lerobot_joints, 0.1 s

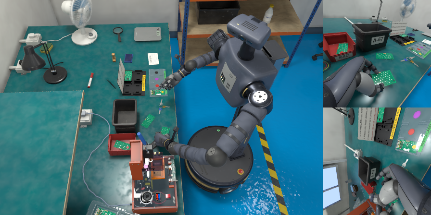R joints -41 26 5 140 15 -33 146, 398 -238 207, 81 59 5, 39 -48 -78, 29, tips 15 16 124, 15 77 125, 6 43 74, -10 40 66, -21 39 59. L joints 70 29 -120 82 3 12 120, 468 -8 41, -40 -56 -72, -82 57 0, 18, tips 16 -24 124, 15 -70 125, 7 -44 66, -10 -42 59, -22 -41 53. Torso joints 738. Base. Camera 760 838 1542, -19 -56 -81, -95 32 0
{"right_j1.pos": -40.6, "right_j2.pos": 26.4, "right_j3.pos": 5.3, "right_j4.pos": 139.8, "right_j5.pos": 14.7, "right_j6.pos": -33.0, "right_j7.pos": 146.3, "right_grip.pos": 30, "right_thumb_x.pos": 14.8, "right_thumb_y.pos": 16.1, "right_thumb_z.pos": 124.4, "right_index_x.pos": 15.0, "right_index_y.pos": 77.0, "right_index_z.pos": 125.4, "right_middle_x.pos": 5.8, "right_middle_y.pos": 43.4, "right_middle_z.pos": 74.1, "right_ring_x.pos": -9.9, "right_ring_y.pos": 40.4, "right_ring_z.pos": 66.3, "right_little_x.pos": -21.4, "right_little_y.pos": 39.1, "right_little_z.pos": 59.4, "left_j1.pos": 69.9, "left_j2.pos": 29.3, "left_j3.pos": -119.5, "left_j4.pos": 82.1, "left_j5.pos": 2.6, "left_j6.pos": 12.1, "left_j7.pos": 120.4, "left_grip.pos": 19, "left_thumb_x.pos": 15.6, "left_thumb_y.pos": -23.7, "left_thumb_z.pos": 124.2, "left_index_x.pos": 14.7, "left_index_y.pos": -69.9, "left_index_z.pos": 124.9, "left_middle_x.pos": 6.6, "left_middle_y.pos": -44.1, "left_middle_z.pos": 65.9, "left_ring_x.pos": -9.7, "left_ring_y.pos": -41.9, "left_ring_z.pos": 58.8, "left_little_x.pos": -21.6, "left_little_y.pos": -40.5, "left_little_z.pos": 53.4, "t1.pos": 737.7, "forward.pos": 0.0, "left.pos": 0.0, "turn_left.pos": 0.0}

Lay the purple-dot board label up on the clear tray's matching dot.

{"right_j1.pos": -40.6, "right_j2.pos": 26.4, "right_j3.pos": 5.3, "right_j4.pos": 139.8, "right_j5.pos": 14.7, "right_j6.pos": -33.0, "right_j7.pos": 146.3, "right_grip.pos": 30, "right_thumb_x.pos": 14.9, "right_thumb_y.pos": 16.1, "right_thumb_z.pos": 124.4, "right_index_x.pos": 14.5, "right_index_y.pos": 77.1, "right_index_z.pos": 125.3, "right_middle_x.pos": 5.8, "right_middle_y.pos": 43.3, "right_middle_z.pos": 74.1, "right_ring_x.pos": -9.9, "right_ring_y.pos": 40.4, "right_ring_z.pos": 66.4, "right_little_x.pos": -20.9, "right_little_y.pos": 39.1, "right_little_z.pos": 59.1, "left_j1.pos": 73.0, "left_j2.pos": 30.1, "left_j3.pos": -121.0, "left_j4.pos": 85.2, "left_j5.pos": 3.2, "left_j6.pos": 11.2, "left_j7.pos": 121.7, "left_grip.pos": 3, "left_thumb_x.pos": 15.8, "left_thumb_y.pos": -31.7, "left_thumb_z.pos": 122.2, "left_index_x.pos": 16.0, "left_index_y.pos": -61.9, "left_index_z.pos": 122.9, "left_middle_x.pos": 6.6, "left_middle_y.pos": -44.6, "left_middle_z.pos": 63.7, "left_ring_x.pos": -9.7, "left_ring_y.pos": -42.6, "left_ring_z.pos": 57.0, "left_little_x.pos": -21.4, "left_little_y.pos": -41.5, "left_little_z.pos": 52.0, "t1.pos": 737.7, "forward.pos": 0.1, "left.pos": 0.0, "turn_left.pos": 0.0}
